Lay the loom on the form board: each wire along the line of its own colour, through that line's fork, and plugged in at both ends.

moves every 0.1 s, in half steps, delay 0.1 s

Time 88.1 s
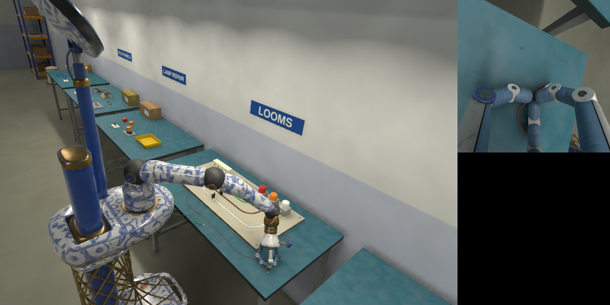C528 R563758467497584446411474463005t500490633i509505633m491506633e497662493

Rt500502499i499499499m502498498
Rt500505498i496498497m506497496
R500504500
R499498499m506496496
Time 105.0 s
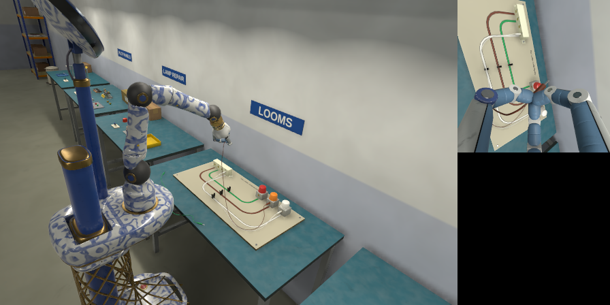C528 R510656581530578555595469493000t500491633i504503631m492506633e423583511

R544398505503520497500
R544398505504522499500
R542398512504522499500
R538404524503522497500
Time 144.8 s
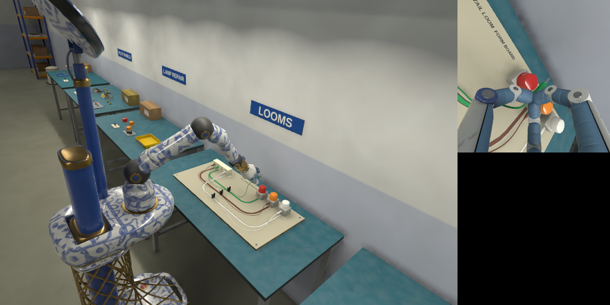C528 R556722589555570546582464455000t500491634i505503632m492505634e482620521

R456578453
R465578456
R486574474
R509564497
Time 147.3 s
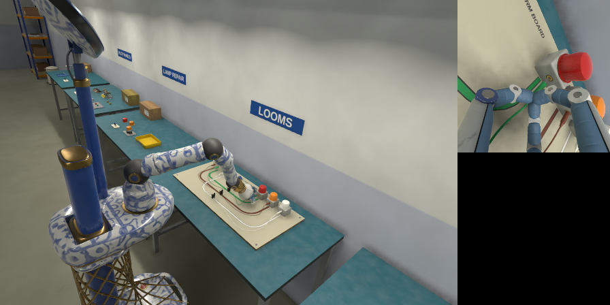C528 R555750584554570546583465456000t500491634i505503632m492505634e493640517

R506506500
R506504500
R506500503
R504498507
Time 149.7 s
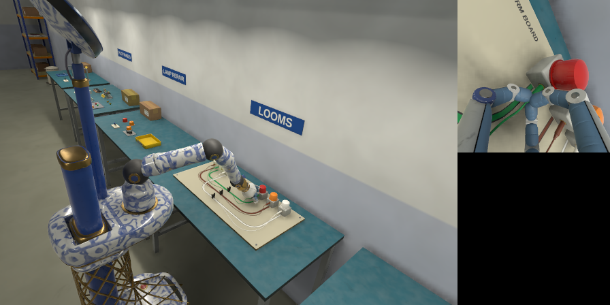C528 R560750587554571546583465456001t500489634i502501629m489502632e493643521

R497504500t500503495i503502500m506500496
R497502500t500501498i506504503m502502500
R494494497t500494499i511506503m495506500
R492482494t500496500i507504504m498503501
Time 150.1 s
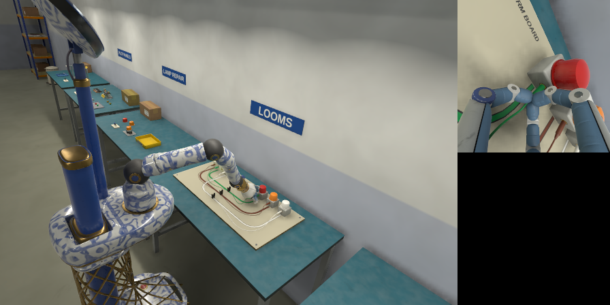C528 R559750587554570546583465456005t500488633i508505631m490505632e493642520

R486466489t500492500i509505502m493505501
R480454483t500490500i510506501m491505500
R473438476t500490501i510506500m490506500
R469428471t500493500i507504500m493504500
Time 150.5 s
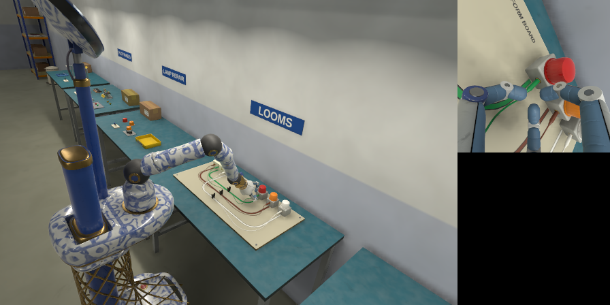C528 R555741584554570546583465456029t500477633i519511633m481511632e490632516

R465420470
R465420470
R469428474499500501500
R473440479
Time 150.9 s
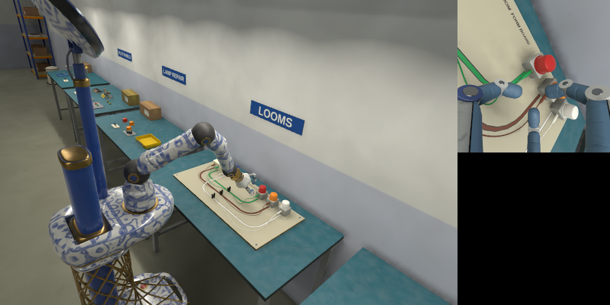C528 R548724577555570545582464456036t500474633i522513633m477513633e481617511

R480456486
R489470489
R494486494
hold
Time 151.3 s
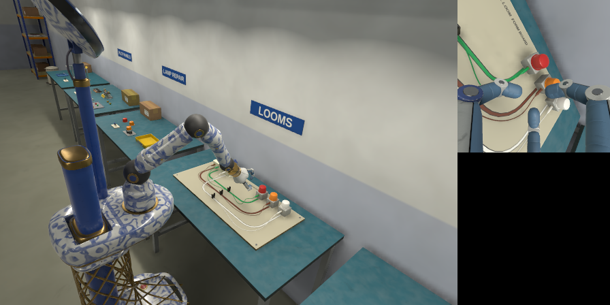C528 R545718575554571545583465456036t500474633i522513633m477513633e477611509

hold
hold
hold
hold
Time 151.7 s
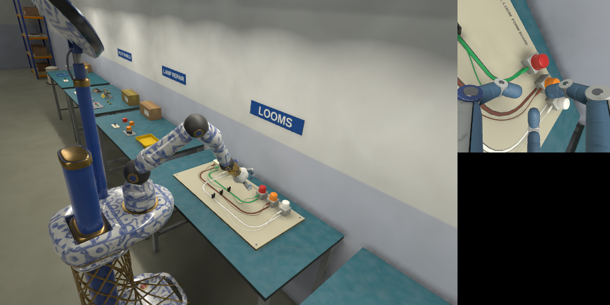C528 R545718575554571545583465456036t500474633i522513633m477513633e476611509

hold
hold
hold
hold
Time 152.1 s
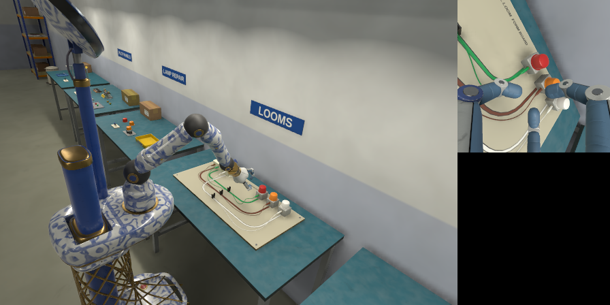C528 R545718575554571545583465456036t500474633i522513633m477513633e476611509

done
